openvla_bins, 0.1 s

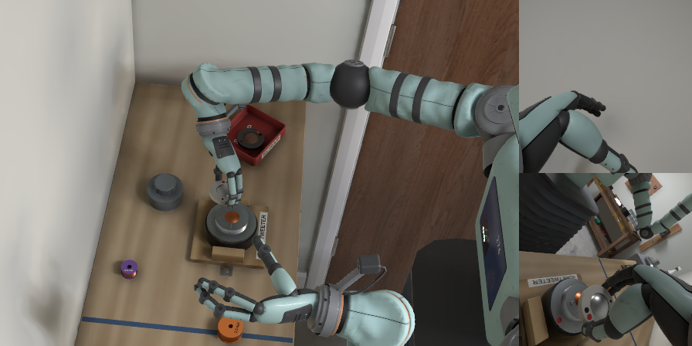R -65 30 1635, -12 72 69, 43 66 -61, 53, tips 13 8 105, 18 74 105, 3 74 105. L -34 113 1055, -71 -65 27, 66 -49 56, 81, tips 13 10 103, 18 -89 104, 3 -89 105. Base. Camera 1423, 8 -62 -78

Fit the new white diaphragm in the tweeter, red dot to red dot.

132 138 129 137 125 121 122 128 128 128 128 128 128 128 128 128 128 128 128 128 128 128 255 128 128 128 128 128 128 128 128 128 128 128 128
